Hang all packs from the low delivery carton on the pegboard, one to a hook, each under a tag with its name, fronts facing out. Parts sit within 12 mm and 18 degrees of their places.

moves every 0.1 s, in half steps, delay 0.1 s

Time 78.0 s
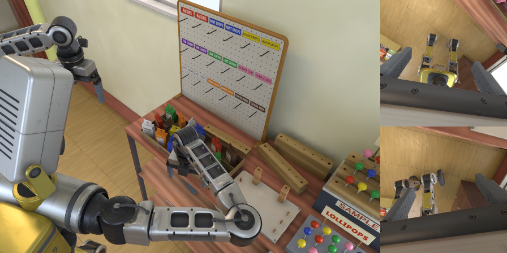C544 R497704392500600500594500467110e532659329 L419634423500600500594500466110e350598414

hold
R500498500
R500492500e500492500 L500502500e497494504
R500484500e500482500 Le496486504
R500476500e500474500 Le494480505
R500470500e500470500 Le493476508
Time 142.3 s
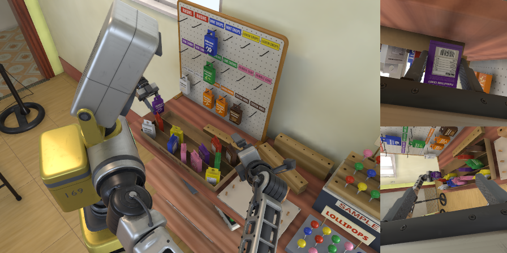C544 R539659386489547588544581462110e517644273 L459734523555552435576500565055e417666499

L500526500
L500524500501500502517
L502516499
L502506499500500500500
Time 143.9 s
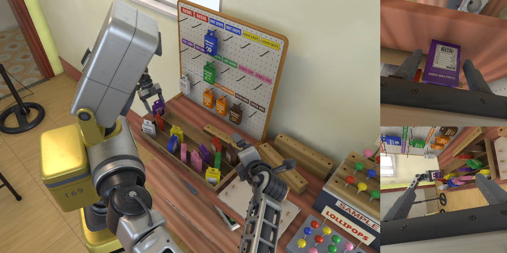C544 R539659386489547588544581462110e517644273 L457737525527590467576501565076e402645501

L498490501552500546500
L497490504552500546500
L496488504555500548500
L497488504558500549500
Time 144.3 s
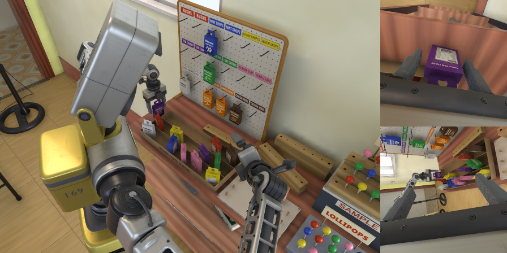C544 R539659386489547588544581462110e517644273 L457735524494600505576501565076e401643501

L502490504550500542500
L502496504537500529500
L501500502521500516500
hold
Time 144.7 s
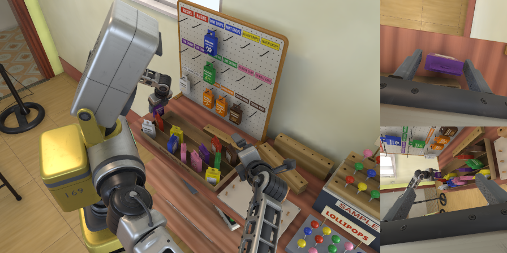C544 R539658386489547588544581462110e517644273 L457734525473591532576500565076e408651502

hold
hold
L500500500498500501477
hold
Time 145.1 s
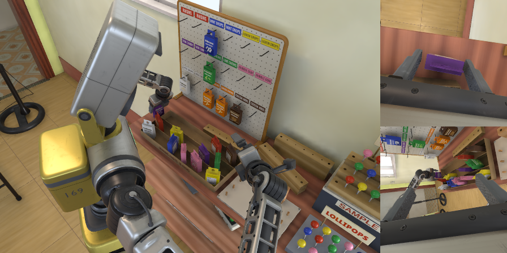C544 R539658386489547588544581462110e517644273 L457734525472591532576500565055e408652502

hold
L500500500500500500496
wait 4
L499478498
L500448500500502500500
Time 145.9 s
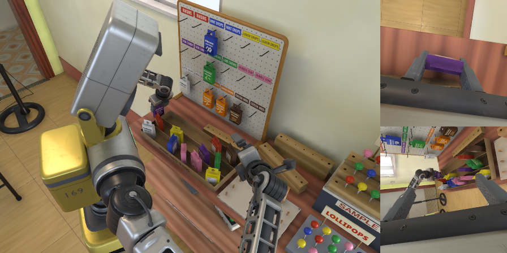C544 R539659386489547588544581462110e517644273 L457734525472591532576500565055e408652502

L505412506500516500500
L512388510500534500500
L521382516500558500500
L531388522500576500500
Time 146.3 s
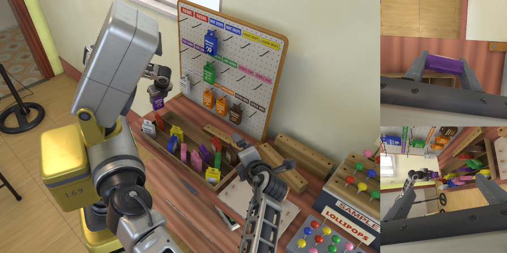C544 R539659386489547588544581462110e517644273 L459714526479591536586500551055e401640501

L538396528500586500500
L545400531500588500500
L553404538500590500500
L559412547500590500500
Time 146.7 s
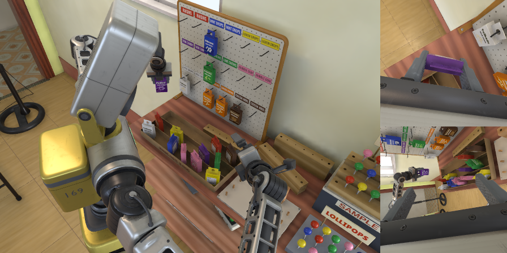C544 R539658386489547588544581462110e517644273 L468691532504591542600500490055e394632498

L567428554500586500500
L572446558500578500500
L563470554502556499500
L546488542503530501500
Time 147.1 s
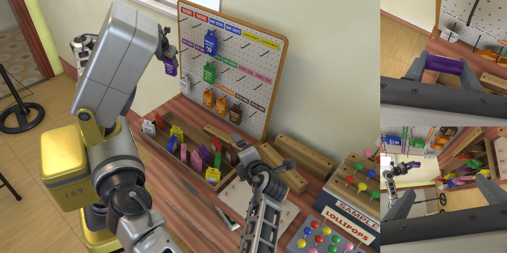C544 R539659386489547588544581462110e517644273 L482677544527591532577499436055e401638501

L523498524
hold
L500500500500500500500
hold
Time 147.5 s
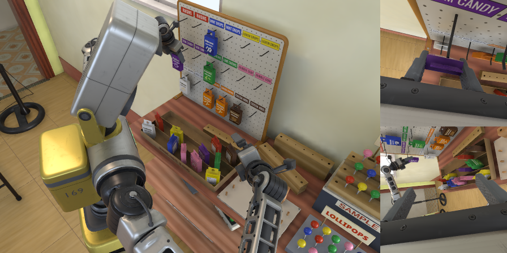C544 R539659386489547588544581462110e517644273 L486677548529591531572500431055e405641503

hold
L509504509
L516508519
L522512522502500499500
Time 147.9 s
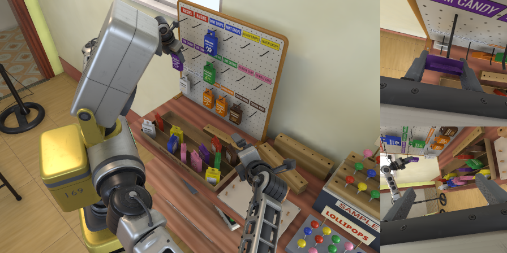C544 R539658386489547588544581462110e517644273 L487677549529591530572500430055e408643503

L522512522
L521510521
L519508520
L513504513
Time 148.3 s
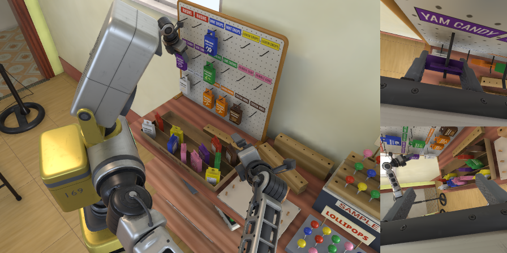C544 R539658386489547588544581462110e517644273 L492679553530590530572500430055e413646504

hold
hold
hold
L500500500500500500511
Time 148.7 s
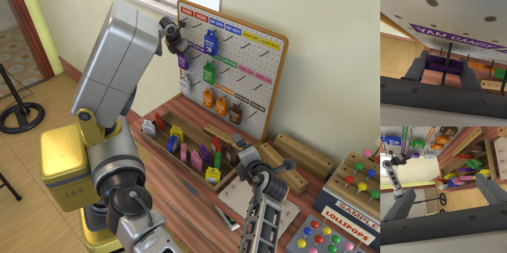C544 R539658386489547588544581462110e517644273 L493680555530590531572500430055e416647504

hold
hold
hold
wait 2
L484510486
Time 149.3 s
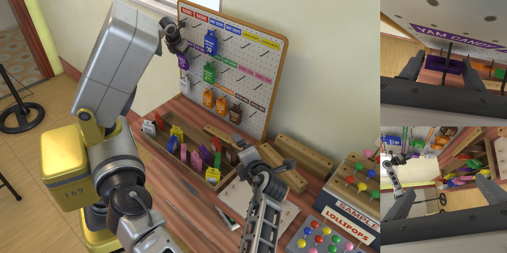C544 R539659386489547588544581462110e517644273 L493680555530590531572500430066e416647504

L468520467500502500500
L454528443500506500500
L454536420500514500500
L474540399498538501500
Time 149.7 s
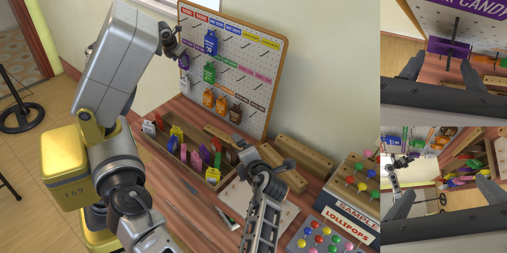C544 R539658386489547588544581462110e517644273 L488683548530590531571500429066e405642502

L503536389496562502500
L525530394496578502500
L536524402497586504500
L541520408499588503500
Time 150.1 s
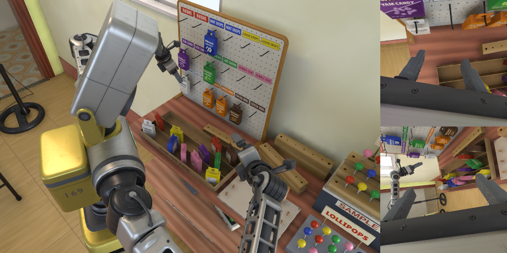C544 R539659386489547588544581462110e517644273 L487692524540591513530500405066e397633499

L546518412499588503500
L547518414499588503500
L547518416501588502500
L548516418501588502500
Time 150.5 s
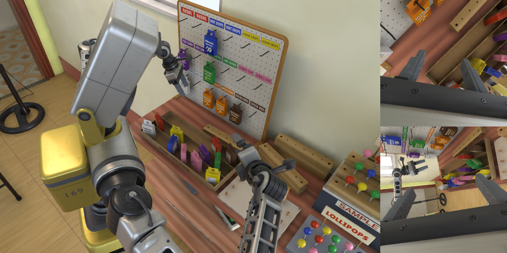C544 R539659386489547588544581462110e517644273 L497696505537592486466500406066e406645503

L549516420501588502500
L549516424503588501500
L548516427503586501500
L548516427503586501500
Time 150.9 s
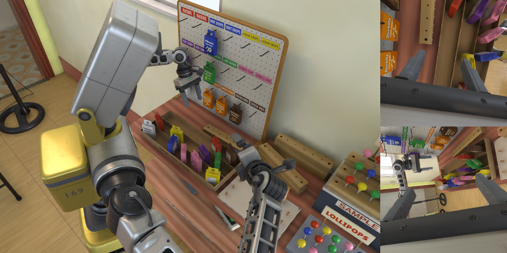C544 R539659386489547588544581462110e517644273 L507699488521593468416500446066e427659502

L551516428503586501500e612526478
L552516429504588500500
L552516434504588498500
L553518436504586498500
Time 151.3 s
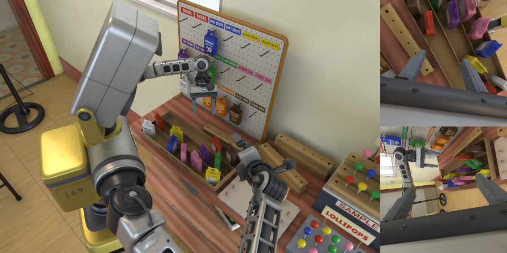C544 R539658386489547588544581462110e517644273 L516702474500593464400500499066e445663498

L554520437504586498500
L555520437504586498500e601480443
L558524437501586497500e598472436
L564530437501580497500
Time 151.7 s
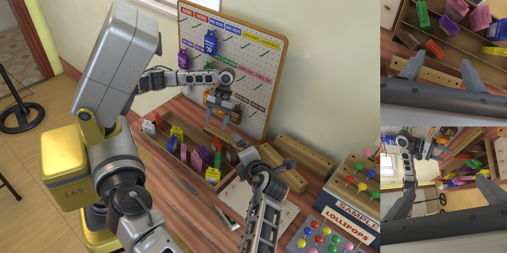C544 R539659386489547588544581462110e517644273 L529707459477594475424500565066e473661483

L565538434501570497500
L554540446501546497500
L535538467501522497500
L516524487
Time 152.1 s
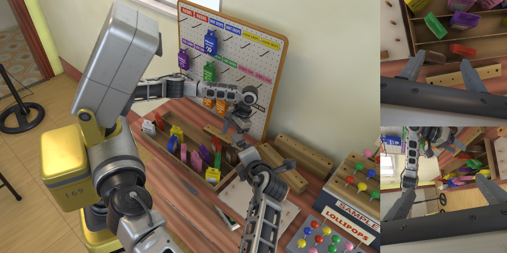C544 R539659386489547588544581462110e517644273 L541714447469594487459500591066e487659465

L504510496
L500502500499500498500
hold
hold
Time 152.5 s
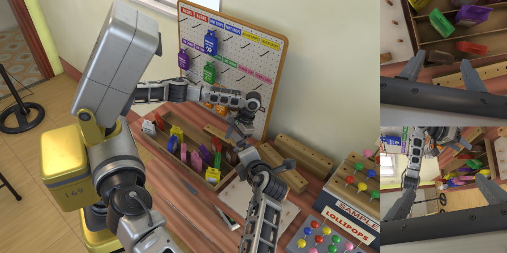C544 R539658386489547588544581462110e517644273 L542717446470595487460500592066e488660464

L502522499
L502546499
L502560499
L501560502
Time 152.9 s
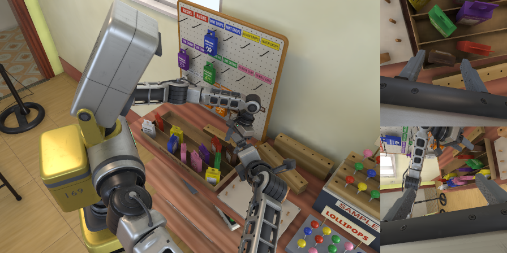C544 R539659386489547588544581462110e517645273 L542721446470595487460500592066e488662463

L500552500
L500538500
L500520500
hold
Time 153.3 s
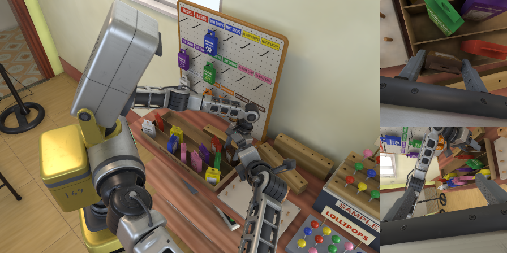C544 R539659386489547588544581462110e517644273 L542733446470595487460500592066e488666458

hold
L500500500500500500487
hold
hold
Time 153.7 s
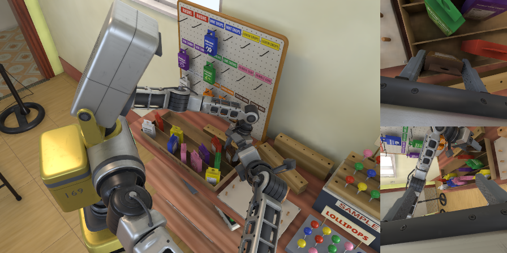C544 R539658386489547588544581462110e517644273 L542733446470595487460500592055e488666458

hold
L500500500500500500496
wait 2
L500476500
L500452500500496500500
L500438500500486500500
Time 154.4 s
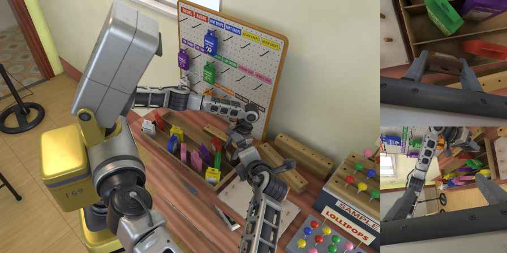C544 R539659386489547588544581462110e517644273 L543728446471595487459500591055e488664460

L500440500499472503500
L503452501499448503500e486484534
L506464504498426501500
L508474507498416501500
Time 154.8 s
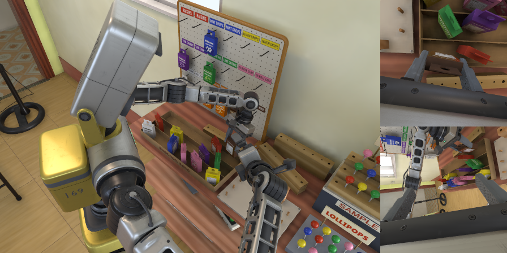C544 R539658386489547588544581462110e517644273 L543717446477594477430500571055e485662468

L508478512496412502500
L513482516496410502500
L516486519496410502500
L517490521498410501500
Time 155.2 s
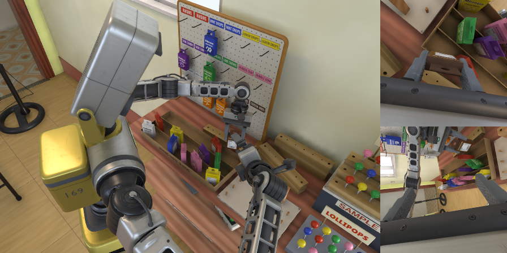C544 R539659386489547588544581462110e517644273 L546713449495594465401500514055e477665477

L519492524498410501500e460510536
L520496526496410500500
L522496527497410499500
L522498527497410499500
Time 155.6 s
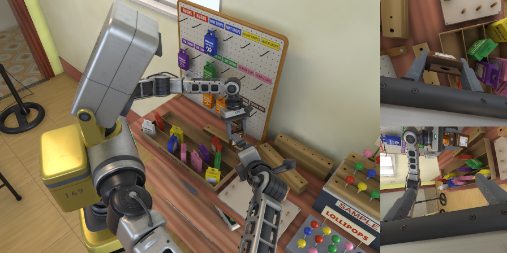C544 R539659386489547588544581462110e517645273 L550712455519593468414500450055e469668483

L522500527497412499500
L521502530499412498500
L520500530499410498500
L520502530498410496500
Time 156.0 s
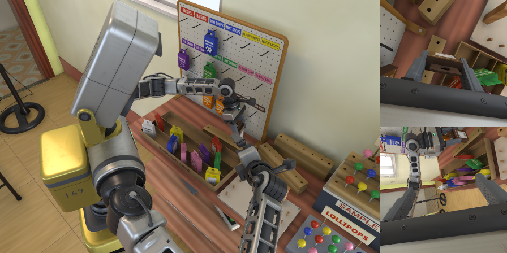C544 R539658386489547588544581462110e517645273 L554712460534592483454501411055e466670485

L520502530498410496500
L519502529499410498500
L517504530501410497500
L515504530501412497500e534500470
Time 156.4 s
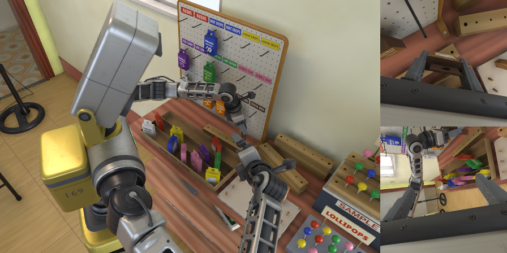C544 R539659386489547588544581462110e517645273 L559713467539591511527500404055e468672481

L515502530501416497500e539494467
L517502530501434497500
L517504525502454499500
L512502514500476500500
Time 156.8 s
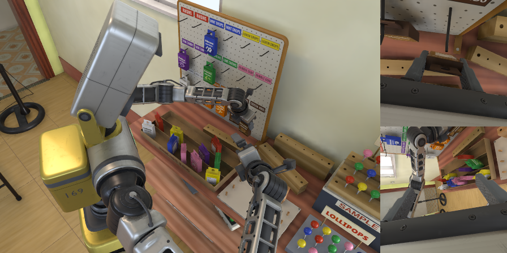C544 R539659386489547588544581462110e517645273 L562714473531591528567500426055e474671475

L504500504
hold
hold
L509506509
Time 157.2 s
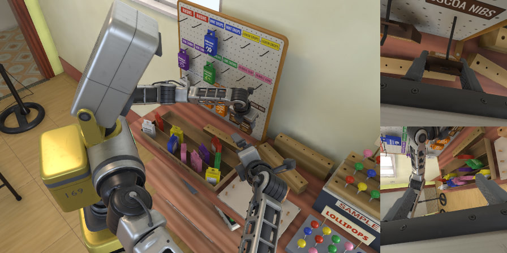C544 R539658386489547588544581462110e517645273 L563714474529591530572500430055e477671473

L518510518
L522510522
L524510521502500499500
L524510521
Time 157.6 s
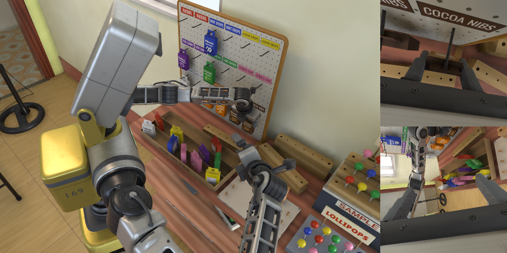C544 R539659386489547588544581462110e517645273 L567716478529591530572500430055e480669470

L521510521
L512506514
hold
hold
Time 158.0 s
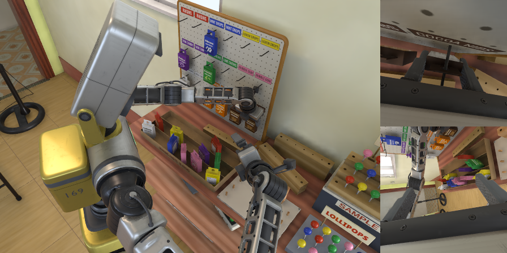C544 R539659386489547588544581462110e517645273 L570717481529591531572500430055e482668468

L500500500500500500512
hold
hold
hold
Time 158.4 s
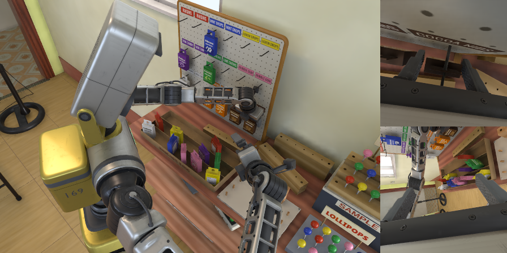C544 R539659386489547588544581462110e517645273 L570717481529591531572500430067e482668468

hold
hold
L496500497
L486500485
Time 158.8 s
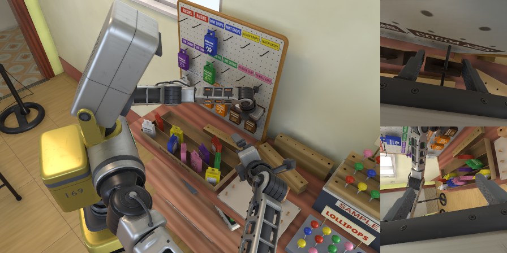C544 R539659386489547588544581462110e517645273 L570717481529591531572500430067e482668468

L469500469498502501500
L451500446491514509500
L438500430483528520500e470512526
L432496422474542533500
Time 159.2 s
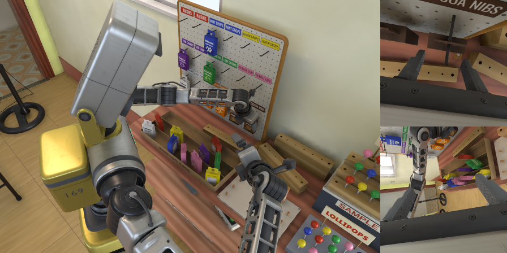C544 R539658386489547588544581462110e517644273 L560717470526594522564500423067e476672473

L429492419471554546500
L427488420473560554500
L427486420477560556500
L425484421482560558500e540472469
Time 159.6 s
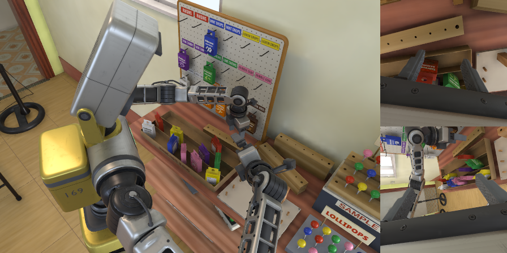C544 R539659386489547588544581462110e517644273 L545715454495600500528501404067e478670471

L425484426487560560500e546458466
L430488432495556558500e547452459
L439496441501550551500e544458454
L456510457504532534500e529476463
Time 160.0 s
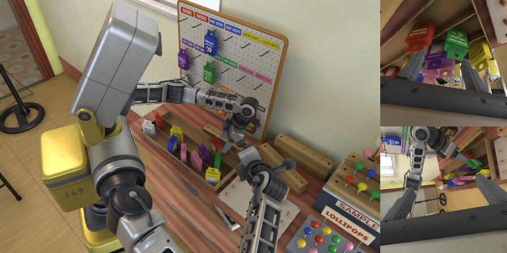C544 R539659386489547588544581462110e517644273 L530713440456590506487500401067e487661463

L474520475502516517500e514490479
L487516488e504498494
hold
hold
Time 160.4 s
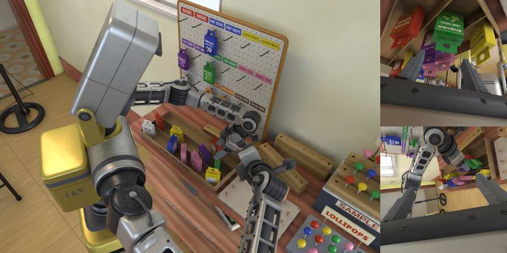C544 R539658386489547588544581462110e517644273 L526716436450586510480500402067e489660461

L500500500500500500500
L500504500
L499524498500496500500e503500496
L499546498500494500500e503504492
L500556500500494500500
